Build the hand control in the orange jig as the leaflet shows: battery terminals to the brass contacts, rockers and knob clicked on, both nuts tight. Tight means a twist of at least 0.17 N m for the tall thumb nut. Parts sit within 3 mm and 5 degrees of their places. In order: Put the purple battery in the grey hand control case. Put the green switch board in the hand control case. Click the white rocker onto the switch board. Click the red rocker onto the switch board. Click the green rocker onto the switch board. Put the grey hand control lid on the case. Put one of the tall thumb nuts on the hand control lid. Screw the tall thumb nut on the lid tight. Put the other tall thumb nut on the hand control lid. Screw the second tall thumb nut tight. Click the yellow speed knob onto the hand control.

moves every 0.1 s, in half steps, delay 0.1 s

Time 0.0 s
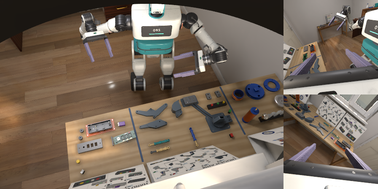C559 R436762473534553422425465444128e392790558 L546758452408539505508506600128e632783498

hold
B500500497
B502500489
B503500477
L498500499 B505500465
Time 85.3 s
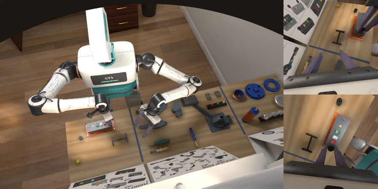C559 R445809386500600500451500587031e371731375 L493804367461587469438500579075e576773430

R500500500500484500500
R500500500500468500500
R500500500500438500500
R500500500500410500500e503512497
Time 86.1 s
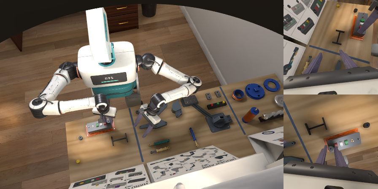C559 R445809386500600500400500500031e371737373 L493804367461587469438500579075e576774430

R500500500500396500500
R500500500500396500500
R500500500500394500500e497512497
R500500500500394500500
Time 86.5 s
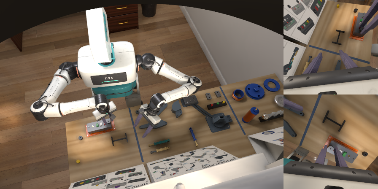C559 R445809386500600500430500429031e371740372 L493804367461587469438500579075e576774430

R500500500500394500500
R500500500500394500500
R500500500500394500500
R500502500500394500500e499512497
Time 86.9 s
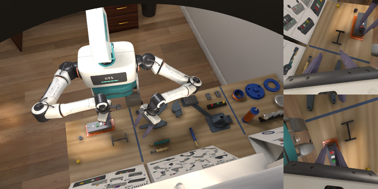C559 R445809386500600500503500400031e371744372 L493804367461587469438500579075e576774430

R500500500500396500500
R500500500500396500500
R500500500500394500500
R500500500500394500500
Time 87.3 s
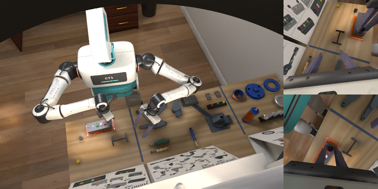C559 R445809386500600500573500432031e371747371 L493804367461587469438500579075e576774430

R500500500500394500500
R500500500500394500500e504508500
R500500500500396500500
R500500500499396502500
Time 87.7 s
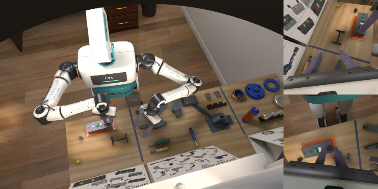C559 R445809386501600500600499505031e371750371 L493804367461587469438500579075e576774430

R500500500499394502500
R500500500500394500500
R498500499500394500500
R500500500500394500500e504506500
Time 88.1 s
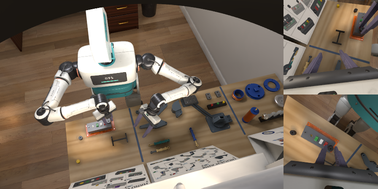C559 R445809386500600500566500575031e372753370 L493804367461587469438500579075e576774430

R502500501500394500500
R500502500500402500500
R498502499500440500500
R500500500499480502500
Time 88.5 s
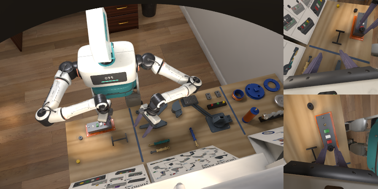C559 R445809386500600500506500600031e372754370 L493804367461587469438500579075e576773430

hold
R500500500500500500500
hold
hold
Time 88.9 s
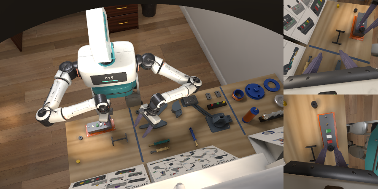C559 R445809386500600500505500600031e372754370 L493804367461587469438500579075e576773430

R500500500500514500485
R500500500500534500500
R500500500500564500500
R500500500500592500500
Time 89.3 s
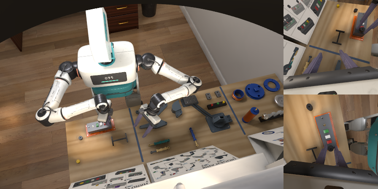C559 R445809386500600500531500595024e372754370 L493804367461587469438500579075e576773430

R500500500500604500500e499484502
R500500500500604500500
R500500500500604500500
R500500500500606500500
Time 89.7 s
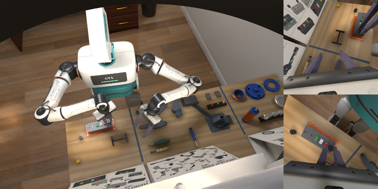C559 R445809386500600500589500546024e372751371 L493804367461587469438500579075e576774430

R500500500500606500500
R500500500500606500500
R500500500500606500500e501482503
R500500500500606500500
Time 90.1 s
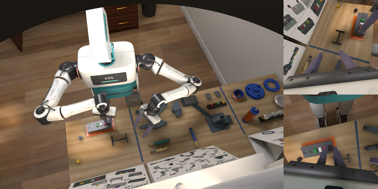C559 R445809386500600500595500468024e372748371 L493804367461587469438500579075e576774430

R500500500500606500500
R500500500500604500500
R500500500500604500500
R500500500500606500500
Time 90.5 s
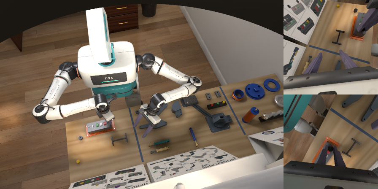C559 R445809386500600500543500410024e371746371 L493804367461587469438500579075e576774430

R500500500500606500500e499480504
R500500500500606500500
R500500500500606500500
R500500500500606500500
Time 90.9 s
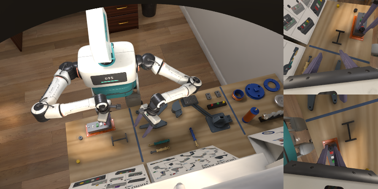C559 R445809386500600500465500406024e371742372 L493804367461587469438500579075e576774430

R500500500500606500500
R500500500500604500500
R500500500500604500500e500478504
R500500500500606500500
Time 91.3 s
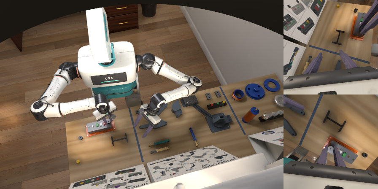C559 R445809386500600500409500459024e371739373 L493804367461587469438500579075e576774430

R500500500500606500500
R500500500500606500500
R500500500500606500500
R500500500500606500500
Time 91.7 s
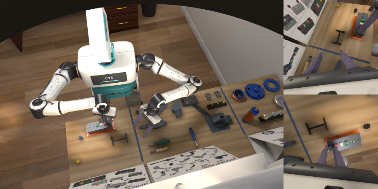C559 R445809386500600500407500537024e371735374 L493804367461587469438500579075e576773430

R500500500500604500500e501474509
R500500500500598500500
R500500500500562500500
R500500500500522500500
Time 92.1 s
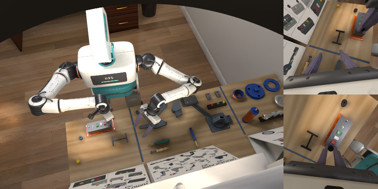C559 R445810386500600500449500586024e371731375 L493804367461587469438500579075e576774430

hold
hold
R500500500500500500510
R500500500500500500507
hold
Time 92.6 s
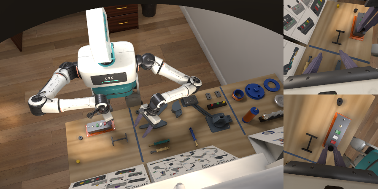C559 R445810386500600500451500587034e371731375 L493804367461587469438500579075e576774430

hold
R500500500500496500500
R500500500500484500500
R500500500500468500500
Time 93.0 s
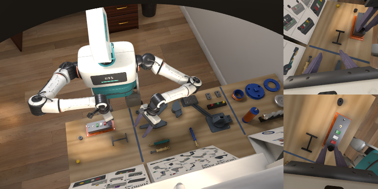C559 R445810386500600500446500584031e371731375 L493804367461587469438500579075e576774430

R500498500500438500500
R498498499500410500500
R500500500500398500500
R500502500500394500500
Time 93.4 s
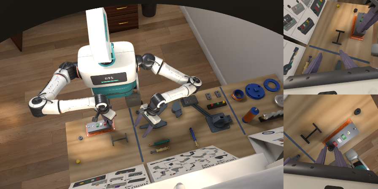C559 R445809386500600500408500539031e371735374 L493804367461587469438500579075e576774430

R500502500500394500500
R500500500500394500500
R500500500500394500500e497510497
R500500500500396500500
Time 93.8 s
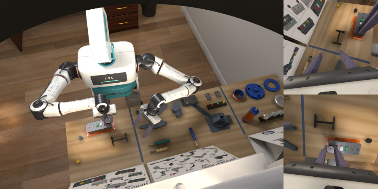C559 R445809386500600500408500461031e371739373 L493804367461587469438500579075e576774430

R500500500500396500500
R500500500500394500500
R500500500500394500500
R500500500500394500500
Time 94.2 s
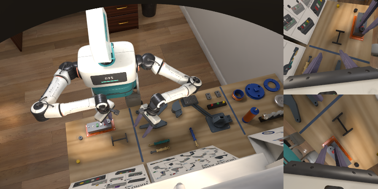C559 R445809386500600500463500407031e371742372 L493804367461587469438500579075e576774430

R500500500500394500500
R500500500500396500500
R500500500500396500500e501510498
R500502500500394500500
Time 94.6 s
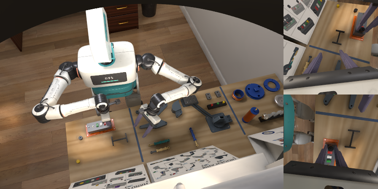C559 R445809386500600500541500409031e371746371 L493804367461587469438500579075e576773430

R500500500500394500500
R500500500500394500500
R500500500502394501500
R500500500500396500500
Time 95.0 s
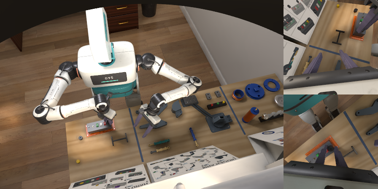C559 R445809386500600500594500466031e371749371 L493804367461587469438500579075e576773430

R500500500500396500500e504508500
R500500500500394500500
R500500500500394500500
R500500500500396500500
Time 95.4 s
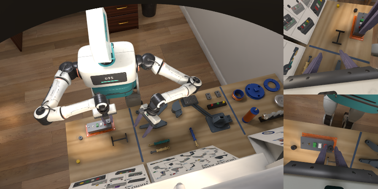C559 R445809386500600500590500544031e372752371 L493804367461587469438500579075e576774430

R500500500499396502500
R500500500500394500500e504504500
R500500500500394500500
R500500500500402500500
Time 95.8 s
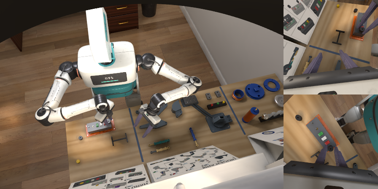C559 R445809386500600500532500595031e372753370 L493804367461587469438500579075e576773430

R500500500500438500500
hold
hold
hold
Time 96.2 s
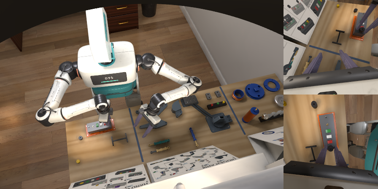C559 R445809386500600500505500600031e372754370 L493804367461587469438500579075e576773430

R500500500500514500485
R500500500500534500500
R500500500500564500500
R500500500500592500500
